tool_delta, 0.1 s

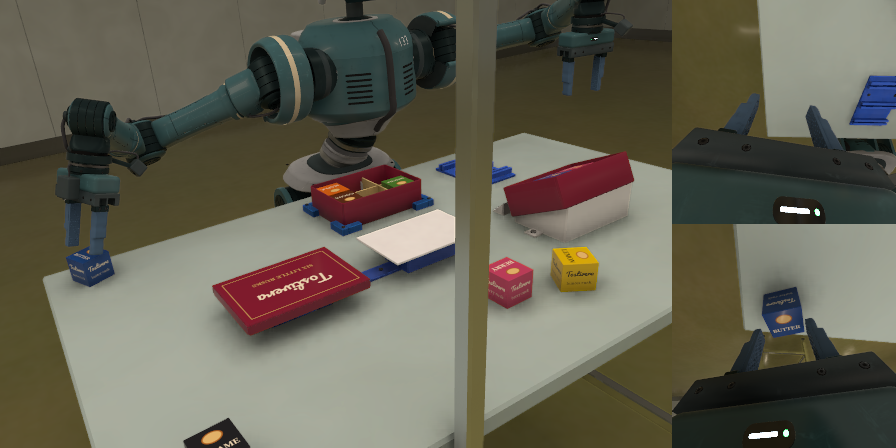R -460 404 873, -20 94 -27, 82 2 -57, 58. L 527 313 1309, 0 100 0, -94 0 -34, 66. Base. Camera 469, -3 42 91, 100 8 0

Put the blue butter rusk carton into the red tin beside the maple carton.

R502503510500500499500 L500500500 B500500500
